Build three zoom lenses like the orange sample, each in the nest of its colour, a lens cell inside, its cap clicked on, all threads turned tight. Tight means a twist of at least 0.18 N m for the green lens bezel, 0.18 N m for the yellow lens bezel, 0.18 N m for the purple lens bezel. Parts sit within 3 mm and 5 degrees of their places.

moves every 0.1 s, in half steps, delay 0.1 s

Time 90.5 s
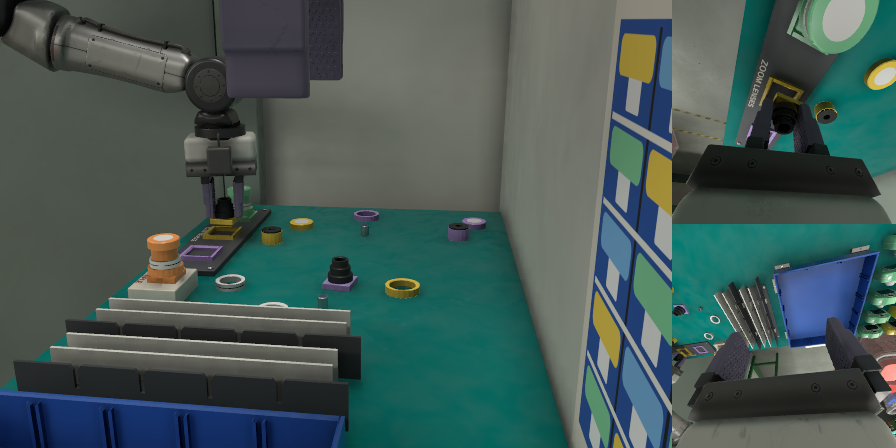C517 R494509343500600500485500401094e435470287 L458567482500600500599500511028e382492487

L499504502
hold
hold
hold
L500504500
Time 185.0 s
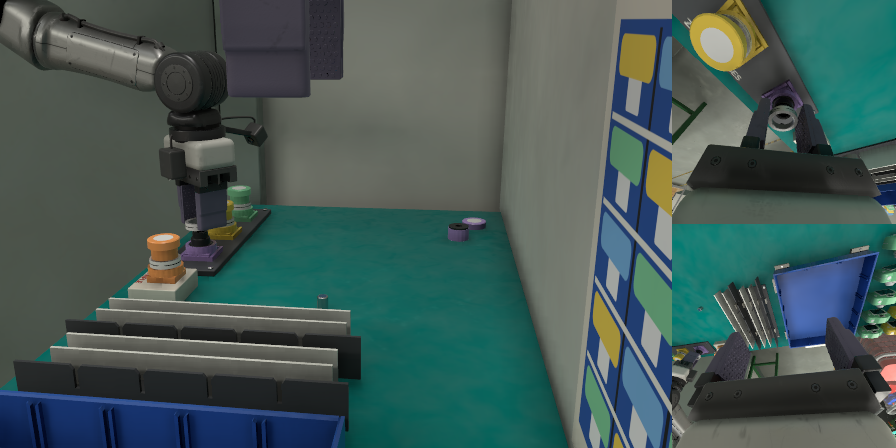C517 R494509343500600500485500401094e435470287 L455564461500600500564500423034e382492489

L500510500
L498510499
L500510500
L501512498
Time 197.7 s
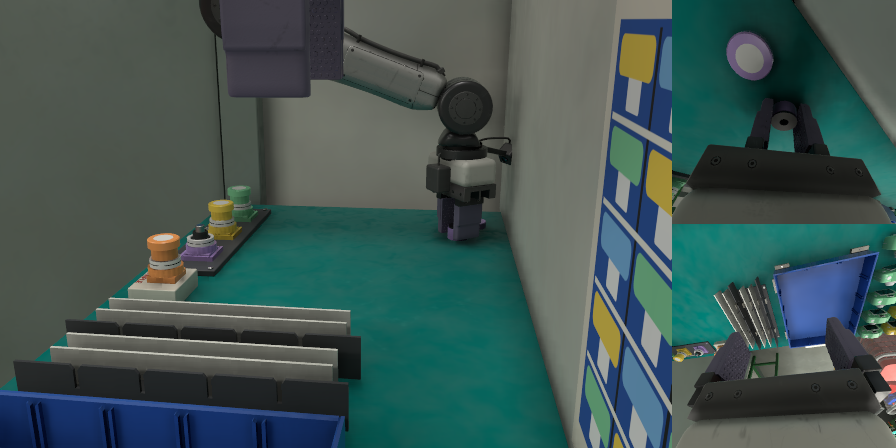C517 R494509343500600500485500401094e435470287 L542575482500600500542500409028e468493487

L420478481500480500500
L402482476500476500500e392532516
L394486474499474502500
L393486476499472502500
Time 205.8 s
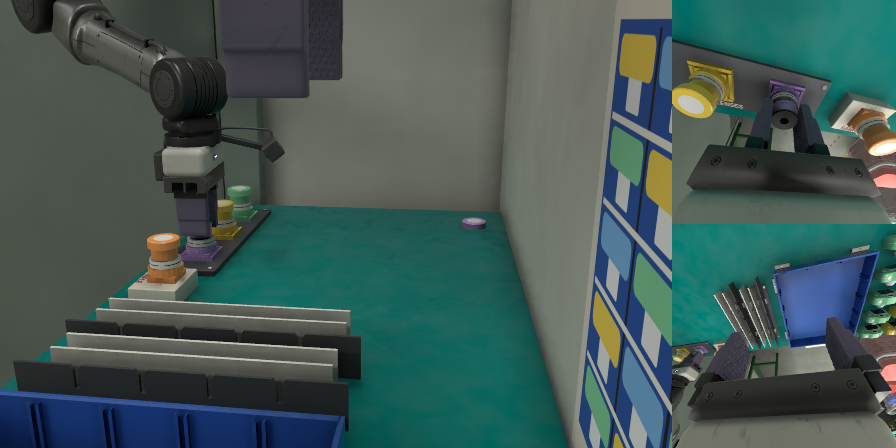C517 R494509343500600500485500401094e435470287 L453566460499600500481500402028e396490510

L502504501498602499514
L502504501498528499500
L503504499501444498500
L501502498501396498500
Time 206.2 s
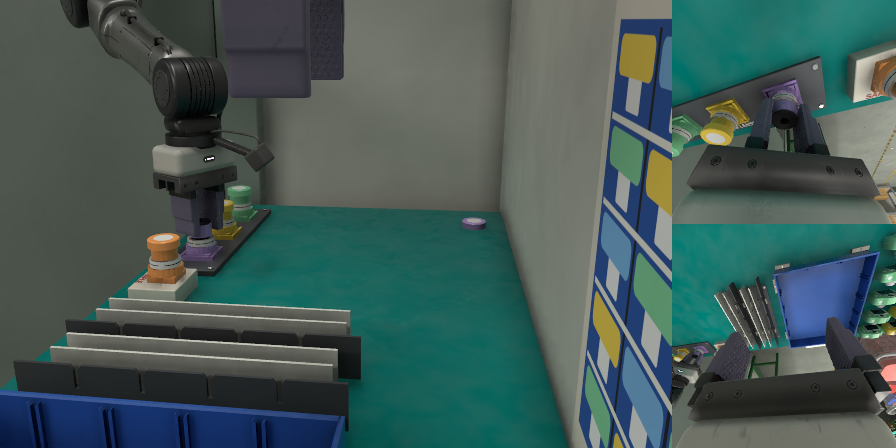C517 R494509343500600500485500401094e435470287 L454566460499600500444499417028e408488520

L503502499501386498500
L499500502500384500500
L499498502500384500500
L498498499500386500500
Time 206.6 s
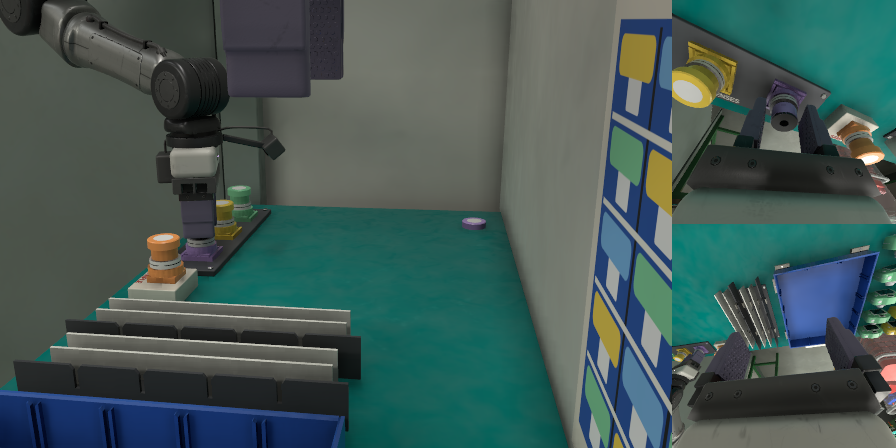C517 R494509343500600500485500401094e435470287 L454566460500600500512500401042e392491505

L501498498501386498482e445504394
L500500500501386498500
L500500500500392500500
L500500500500432500500
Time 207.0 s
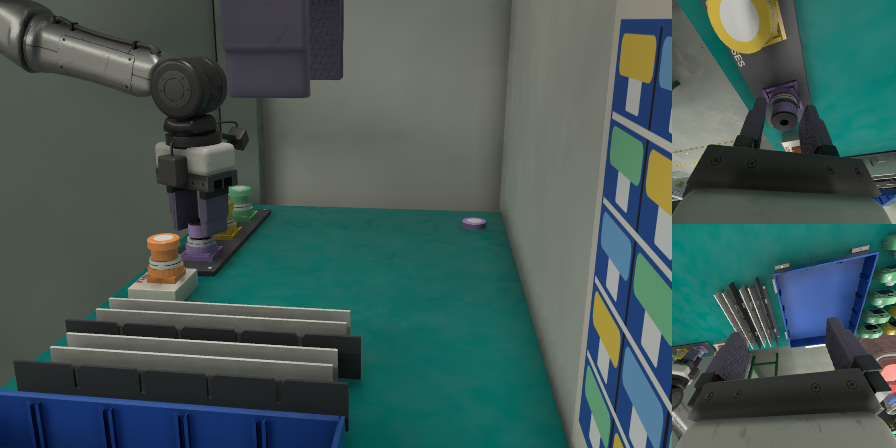C517 R494509343500600500485500401094e435470287 L454566460500600500587500451042e380492483

L501500498502474501500
hold
hold
hold
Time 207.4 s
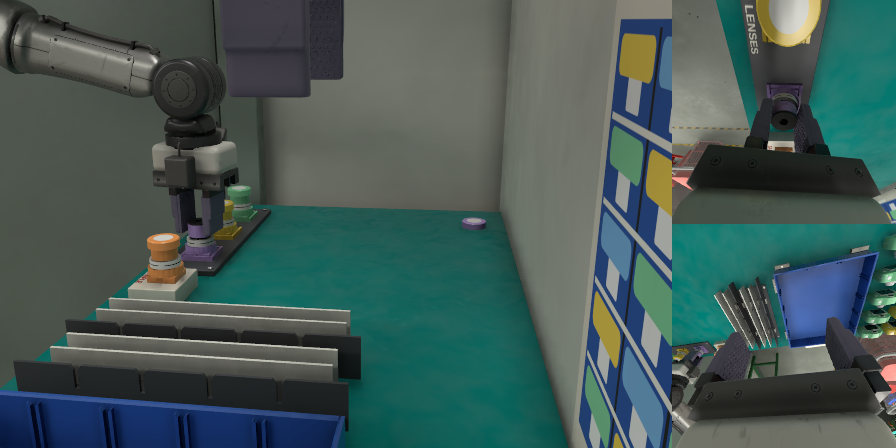C517 R494509343500600500485500401094e435470287 L454566460499600500595501470029e378492473

L500500500501500498494
hold
hold
hold
L502500501500546500500
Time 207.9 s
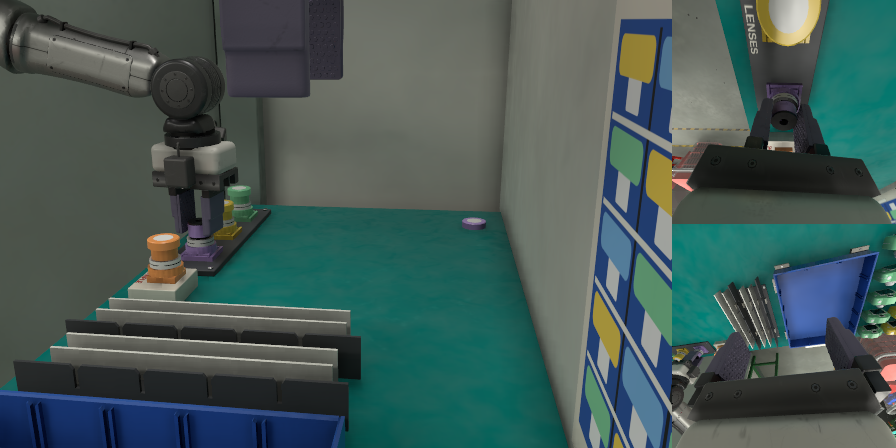C517 R494509343500600500485500401094e435470287 L454566460500600500595500470029e378491473

L502502501500594500500e528504605
L502502501500616500500
L502502501499616502500
L500502500499616502500
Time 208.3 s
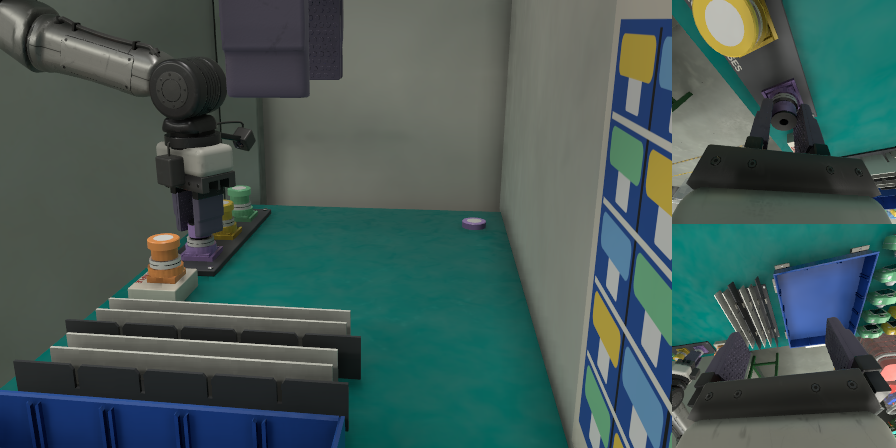C517 R494509343500600500485500401094e435470287 L454566460500600501574500433029e383492489

L500502500500616500500
L500502500498616499500
L500502500500616500500
L500502500500616500500
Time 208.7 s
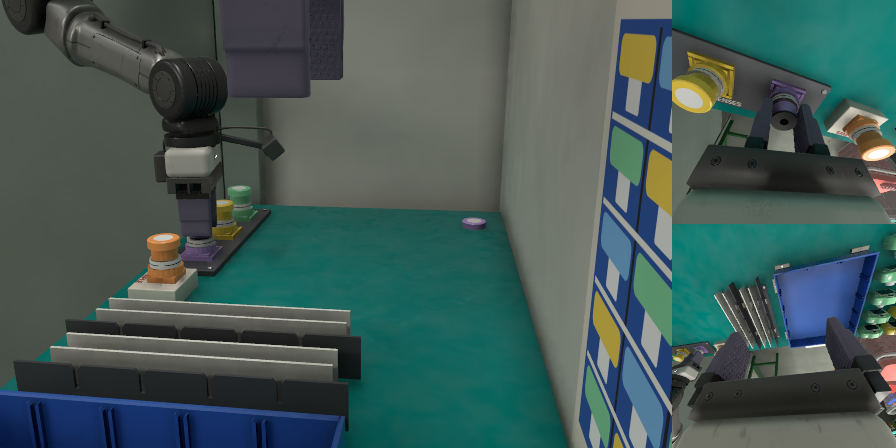C517 R494509343500600500485500401094e435470287 L454566460500600500501500400029e396490510

L500502500500602500513
L500502500499524502500
L500502500500440500500e466508471
L497502496500394500500
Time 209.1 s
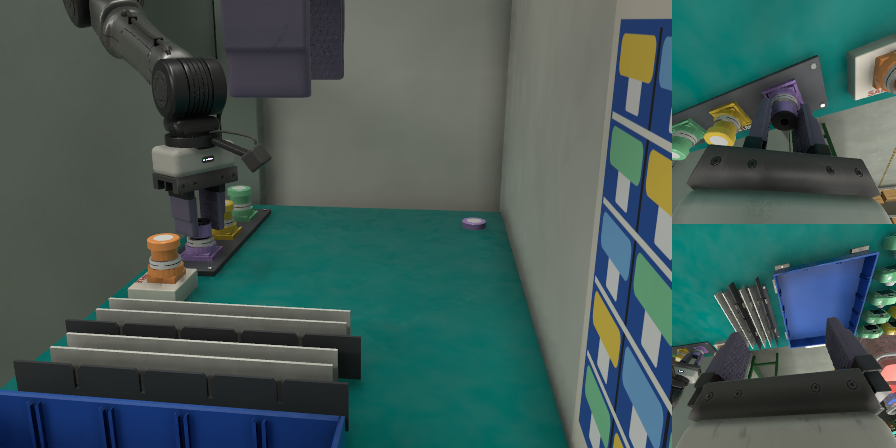C517 R494509343500600500485500401094e435470287 L454566460500600500437500422035e407488520

L499500497500384500500
L502498501500384500500
L502498501500386500500
L500498500500386500500
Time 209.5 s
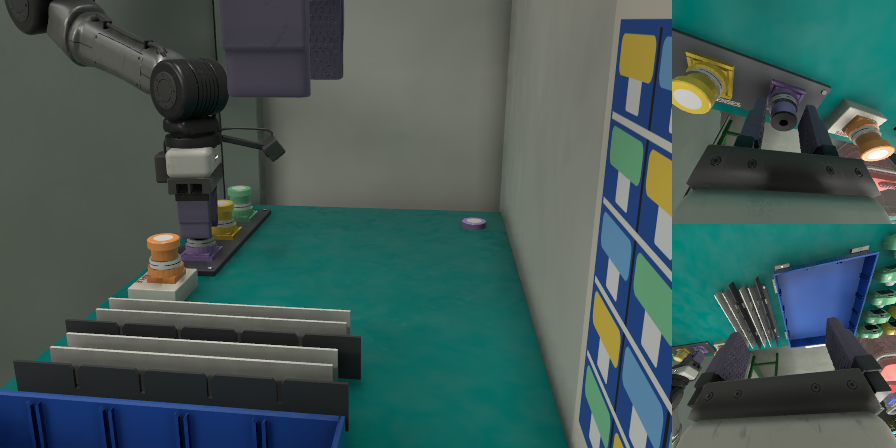C517 R494509343500600500485500401094e435470287 L454566460500600500512500401042e392491506

L500498500502386501482
L500498500502386501500e456500386
L501500498501400498500
L501502498501476498500
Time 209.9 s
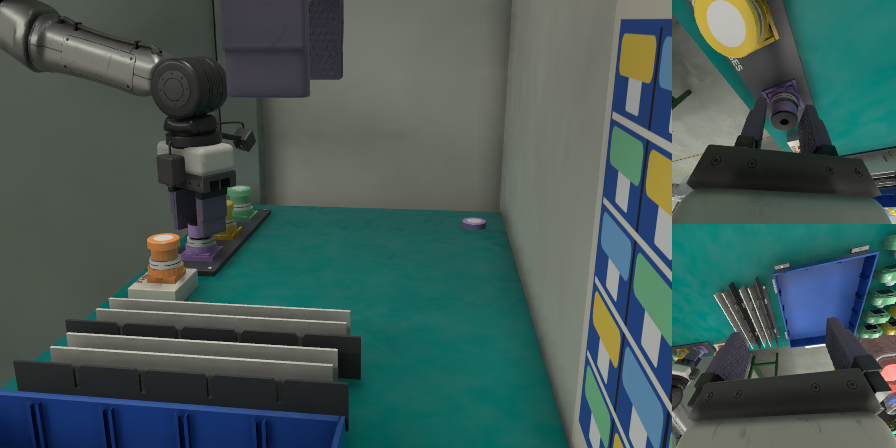C517 R494509343500600500485500401094e435470287 L454566460499600500581500442037e381492484

L501502498501562498500
L501502503500610500500
L502502501500620500494e555500624
L500504500500618500500
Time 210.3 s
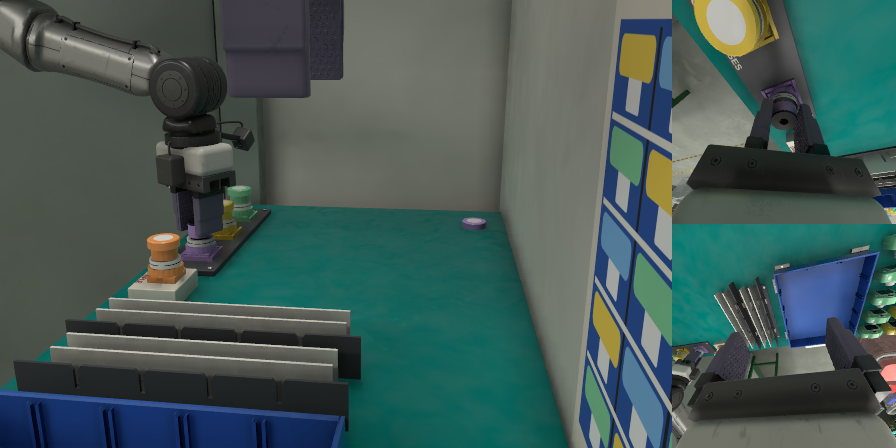C517 R494509343500600500485500401094e435470287 L454566460500600500568500427029e382492489

L500504500500618500500
L500504500500620500500
L500504500500620500500
L500504500500618500500
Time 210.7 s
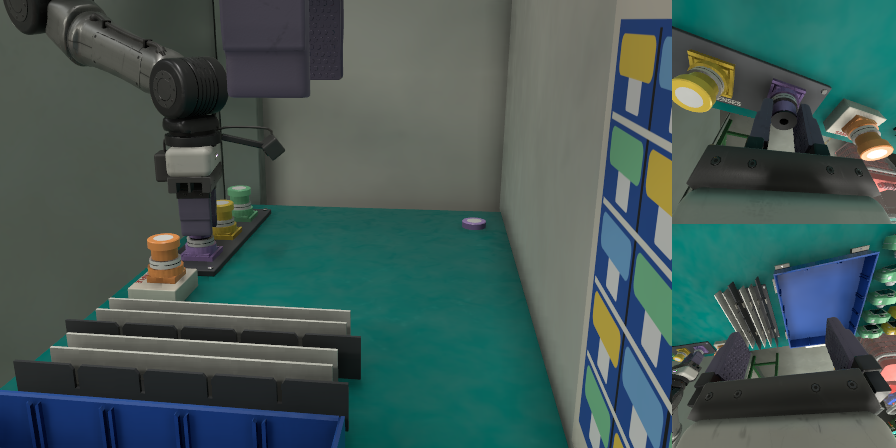C517 R494509343500600500485500401094e435470287 L454566460500600500492500400028e396490510

L500504500500604500513
L500504500500526500500
L500504500500442500500
L498502499500396500500
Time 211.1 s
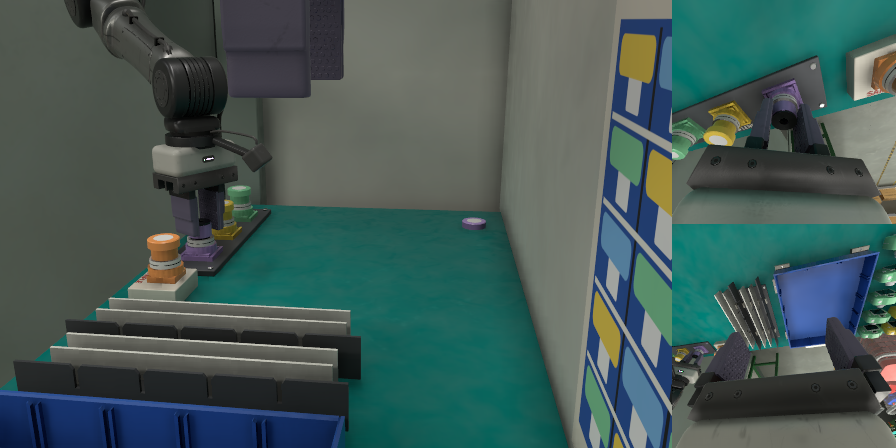C517 R494509343500600500485500401094e435470287 L454566460500600500438500421032e408488520

L498500499500386500500
L502498501500386500500
L500498500500386500500e433508413
L500498500502384501500
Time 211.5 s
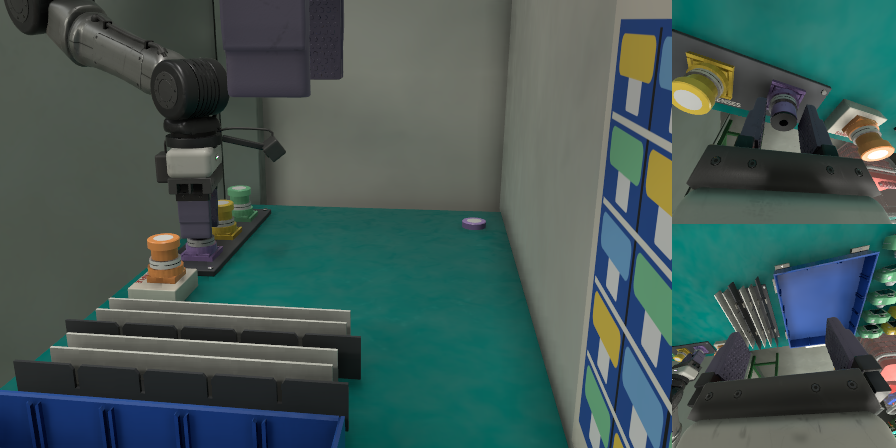C517 R494509343500600500485500401094e435470287 L454566460500600499512499401041e392491506

L500498500503384499483
L501500498501386498500
L498500499501402498500
L500500500500478500500e494500481
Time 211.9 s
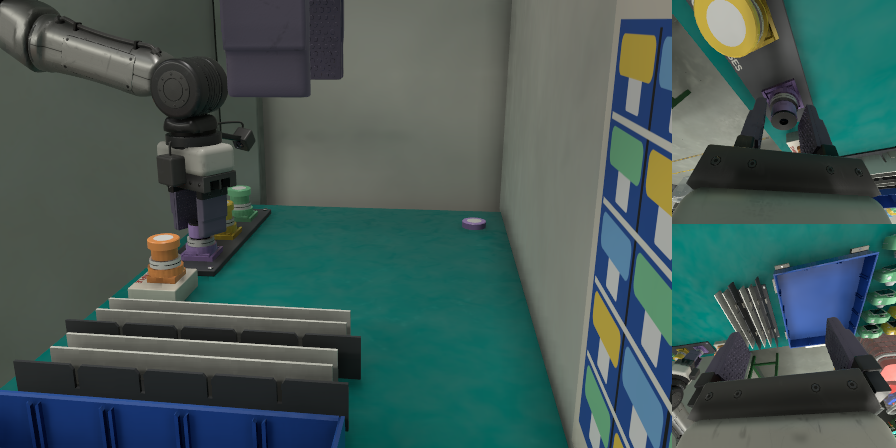C517 R494509343500600500485500401094e435470287 L454566460500600500582500442041e380492483

L503500499500562500500
L504502505501608498500
L504502502501618498500
L502502501500618500494
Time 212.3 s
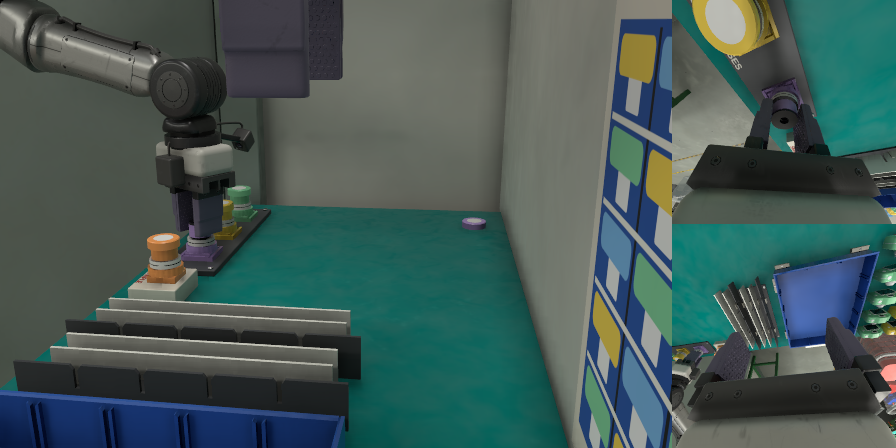C517 R494509343500600500485500401094e435470287 L453566460500600500568500427029e383492490

L503502499500618500500e576492605
L503502499500618500500
L503502499500620500500
L503502499498618499500
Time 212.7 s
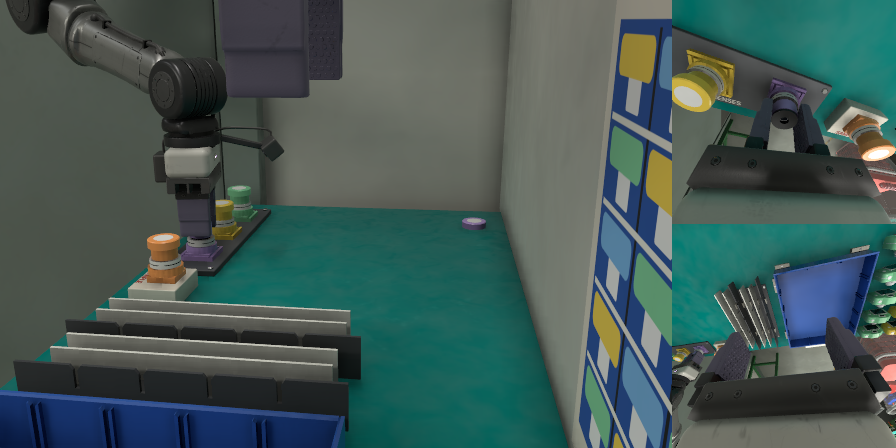C517 R494509343500600500485500401094e435470287 L453566460500600500492500400029e397490511

L503504499498602499513
L503504499500526500500
L503502499500442500500
L503502499500396500500
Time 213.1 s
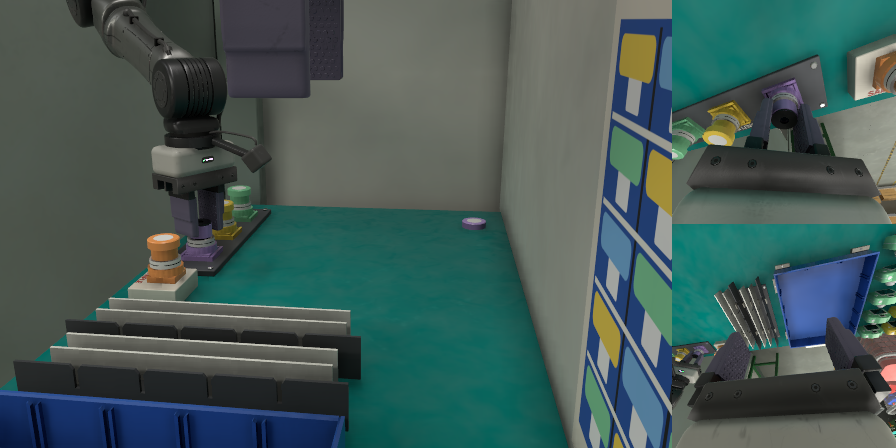C517 R494509343500600500485500401094e435470287 L454566460500600500438500421029e408488520

L500502500500384500500
L500500500501384498500
L498498499501386498500
L500498500500384500500
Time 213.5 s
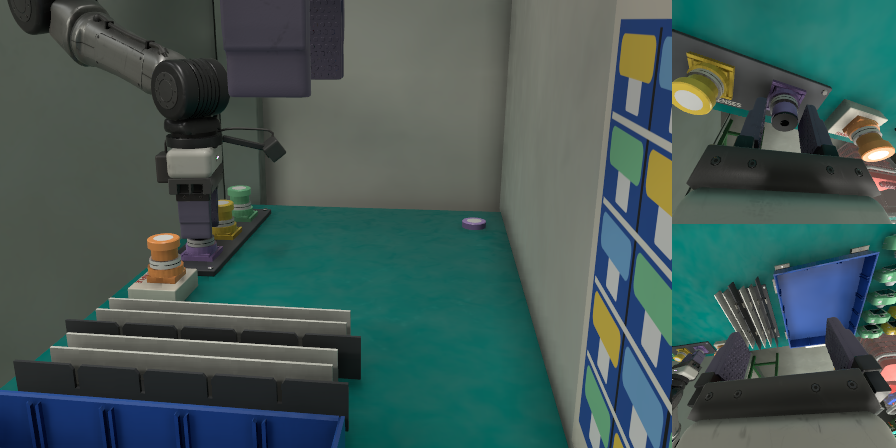C517 R494509343500600500485500401094e435470287 L454566460500600500512500401042e393491506

L500498500500384500482
L501498498500386500500e453502387
L499500497500394500500
L500500500503432499500
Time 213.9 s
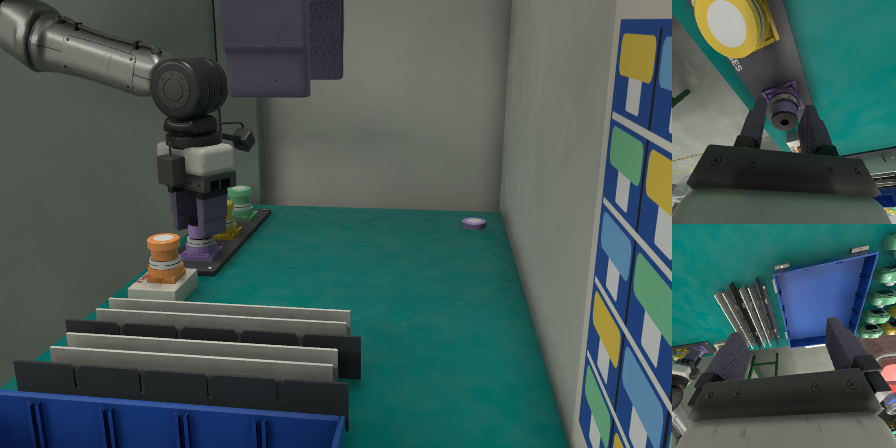C517 R494509343500600500485500401094e435470287 L454566460500600499576500435042e381492484

L500500500503474499500
hold
hold
L500500500500502500494
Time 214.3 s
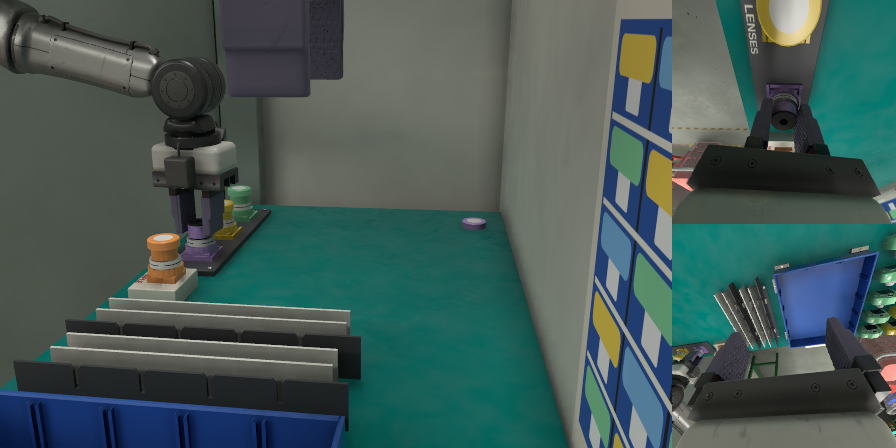C517 R494509343500600500485500401094e435470287 L454566460500600500595500470029e378492474

hold
hold
L500500500500546500500
L502502501500592500500e530502602
L502502501500614500500
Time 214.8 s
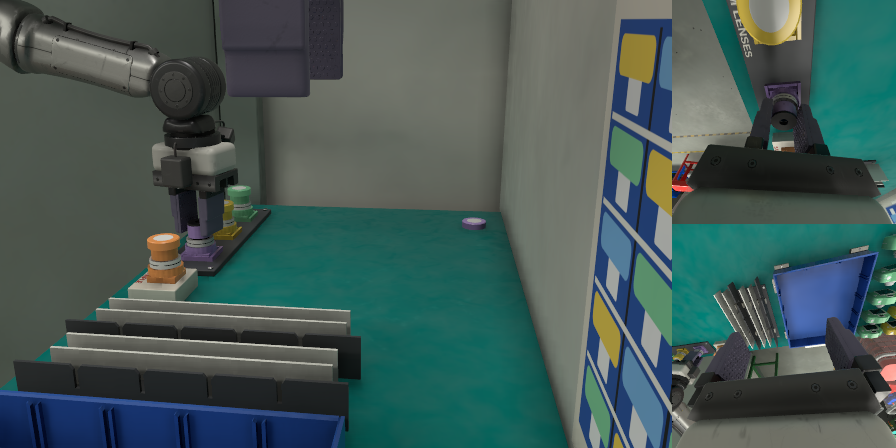C517 R494509343500600500485500401094e435470287 L454566460500600500587500450029e379492478

L502502501500616500500
L500502500500616500500
L500502500499616502500
L500502500500616500500
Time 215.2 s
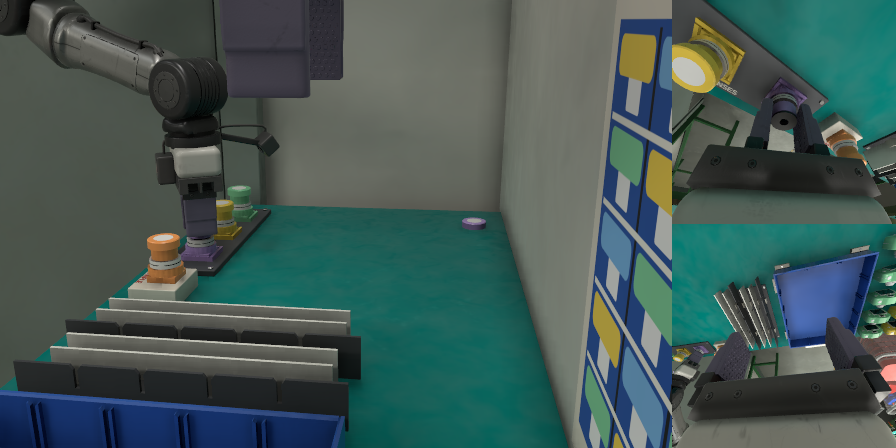C517 R494509343500600500485500401094e435470287 L454566460500600500522500402029e389491501

L500502500500616500500
L500504500500616500500
L500504500502600501513
L500504500500524500500
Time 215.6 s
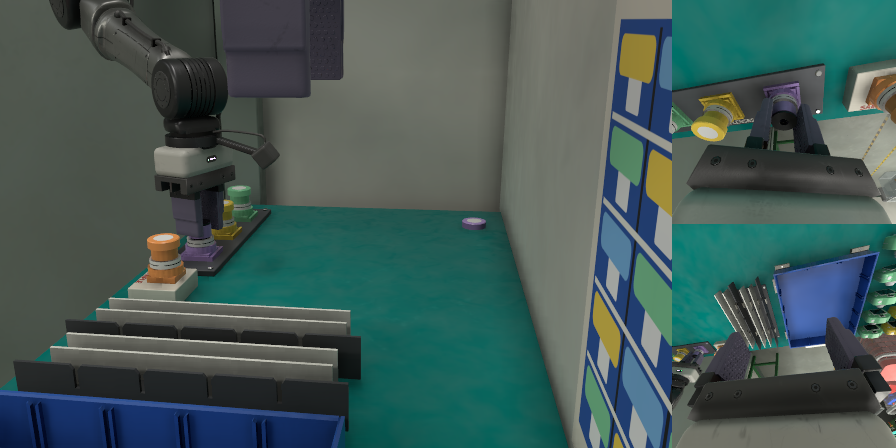C517 R494509343500600500485500401094e435470287 L454566460500600500443500418029e405489518

L500502500500440500500
L498502499500392500500e429514445
L498502499500382500500
L502498501500384500500
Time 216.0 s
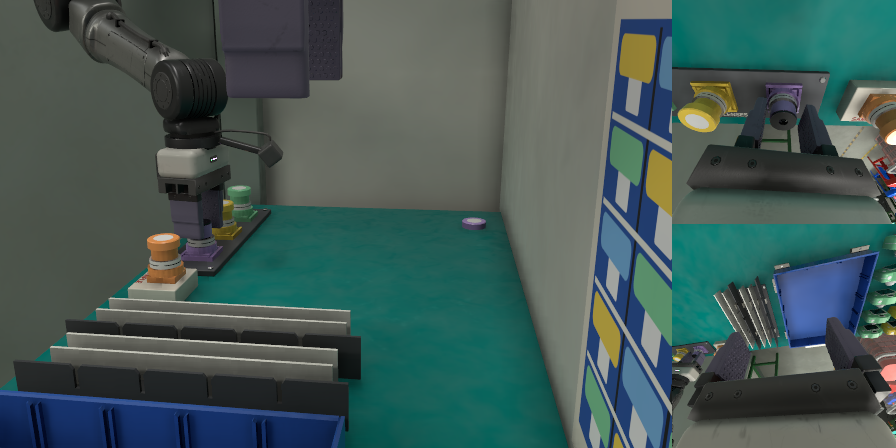C517 R494509343500600500485500401094e435470287 L454566460500600500480500402042e401490515

L501498498500384500500
L501498498502384501500
L500498500502384501483
L500498500501386498500
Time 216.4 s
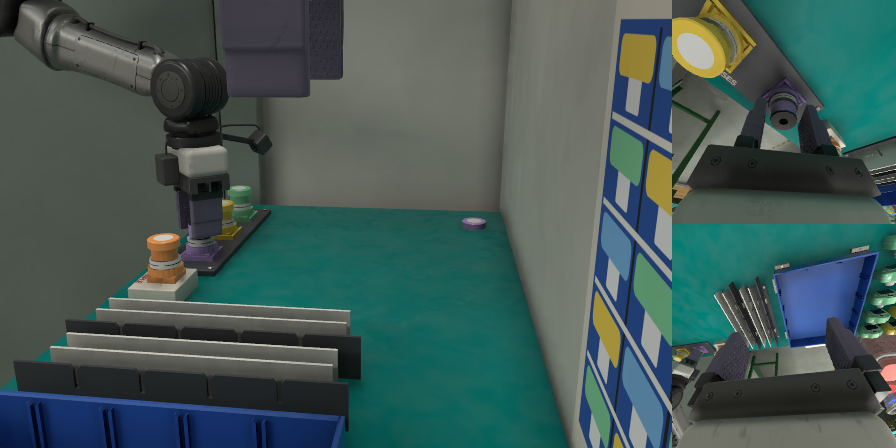C517 R494509343500600500485500401094e435470287 L454566460499600499560500420042e386492496

L500500500501402498500e466498401
L500502500500476500500
L502502501502562501500
L502502505503608499500
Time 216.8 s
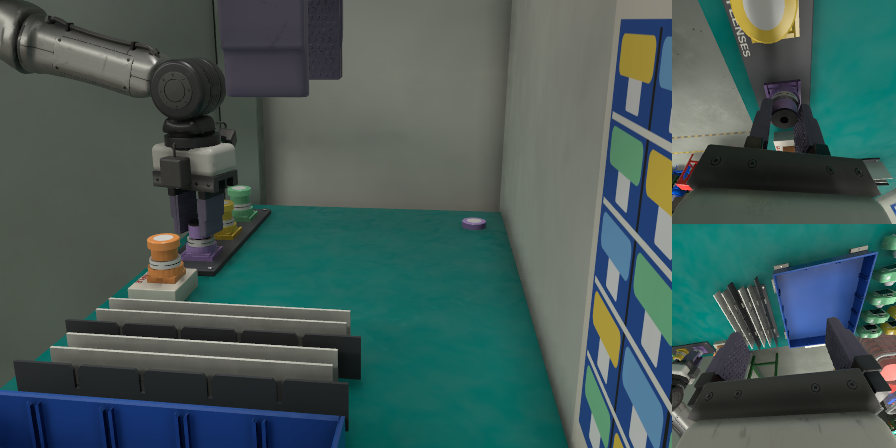C517 R494509343500600500485500401094e435470287 L454566460500600499587500450029e379492480

L503502504501618498500
L504502502500618500495e567494614
L504502502500618500500
L504502500500618500500
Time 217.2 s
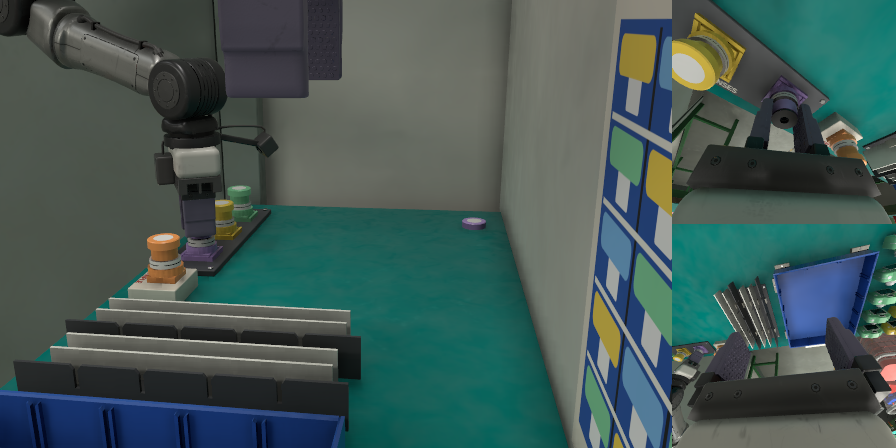C517 R494509343500600500485500401094e435470287 L453566460499600500522500403028e389491501

L504502500498618499500
L504502500498620499500
L503504499499604497513
L504502497501524498500
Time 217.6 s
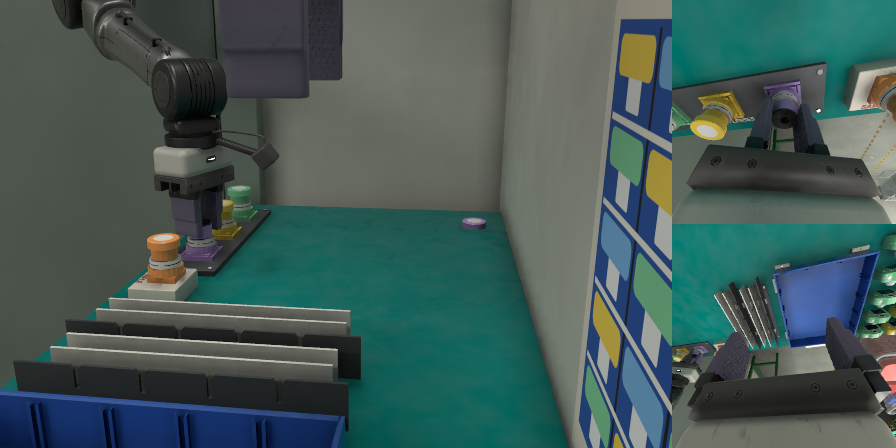C517 R494509343500600500485500401094e435470287 L453566460499600500443500418028e406489518

L504502497500440500500
L497502496500396500500
L497500501500386500500
L500498500500386500500
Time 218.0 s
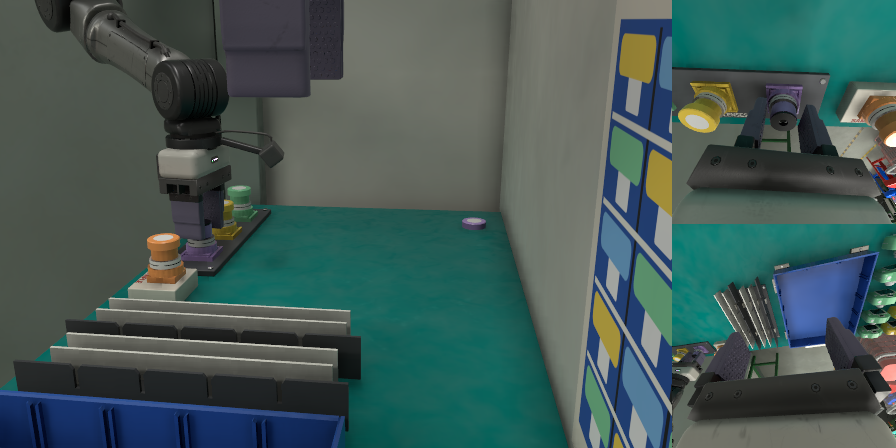C517 R494509343500600500485500401094e435470287 L454566460500600500481500402041e401490515

L501498498500384500500
L500498500501386498500
L500498500501386498483e442504395
L500498500501386498500
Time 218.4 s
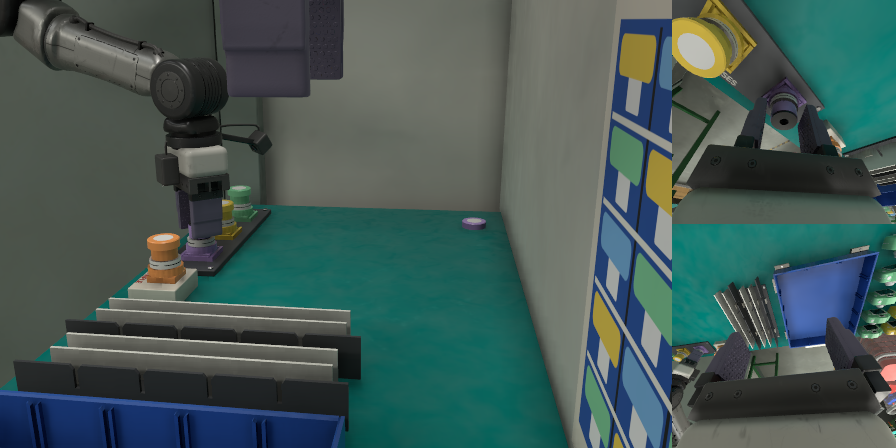C517 R494509343500600500485500401094e435470287 L454566460500600499551500414041e386492496

L501500498502400501500
L501502498502478501500
L503502499501562498500e525502569
L503502504501608498500
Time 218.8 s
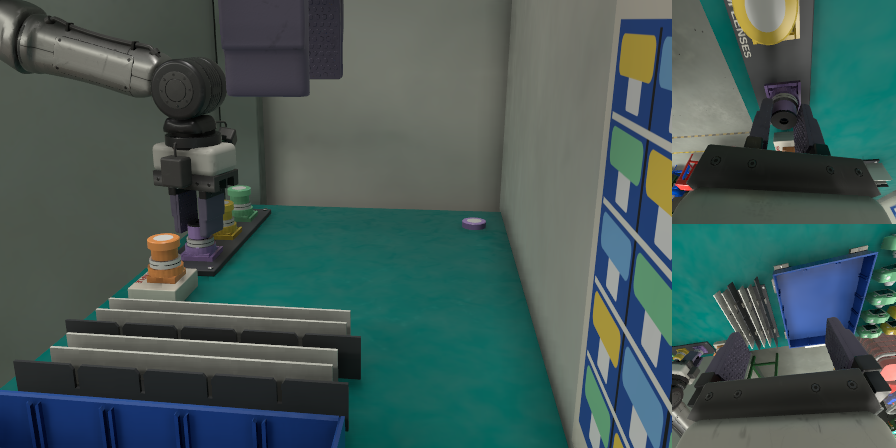C517 R494509343500600500485500401094e435470287 L454566460500600500587500450029e379492479

L502502501500618500494
L500504500500620500500
L500504500500620500500
L500504500500620500500
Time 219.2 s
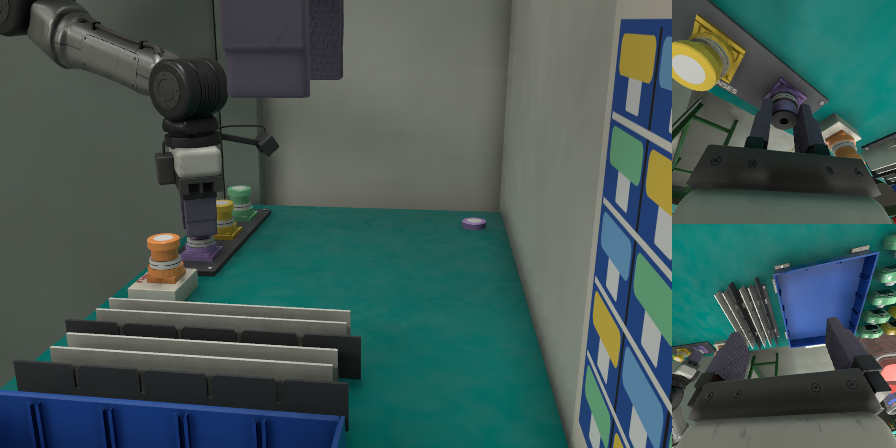C517 R494509343500600500485500401094e435470287 L454566460500600500523500403029e389491502

L500504500500620500500
L500504500500620500500
L500504500500604500513
L500504500500526500500
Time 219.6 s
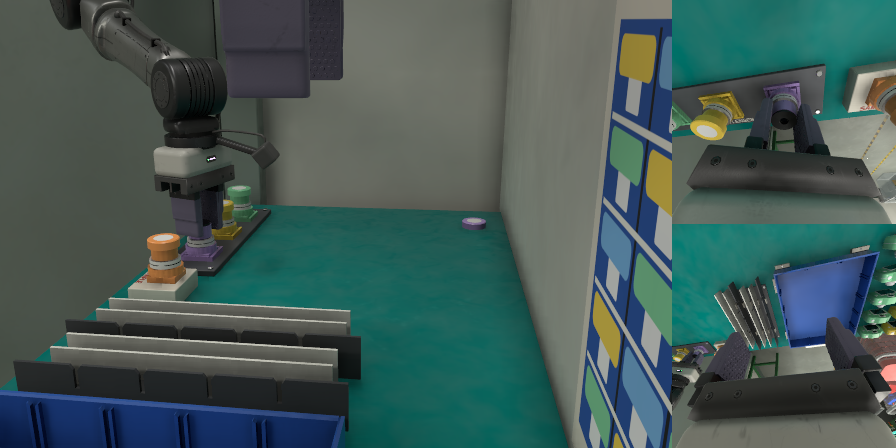C517 R494509343500600500485500401094e435470287 L454566460500600500444500417029e405489518

L500504500500442500500
L500504500500396500500
L500502500500386500500
L500500500500386500500e429510424
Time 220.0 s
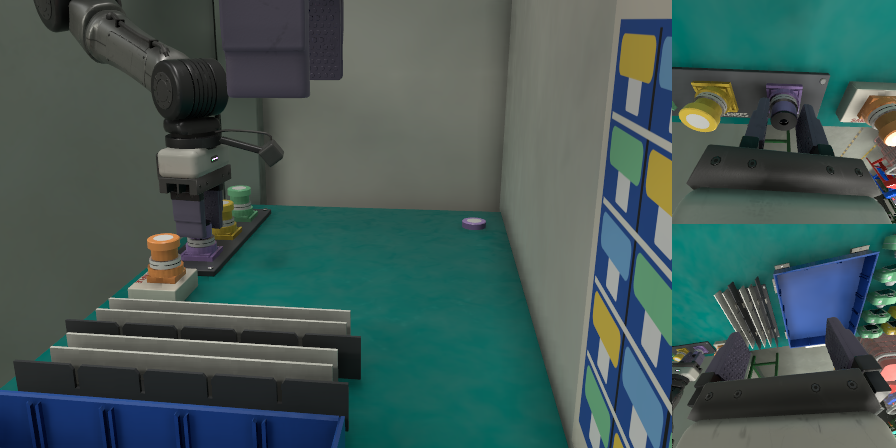C517 R494509343500600500485500401094e435470287 L454566460500600500481500402040e401490515

L500498500500386500500
L500498500500386500500
L498498499500386500482
L498500499502384501500
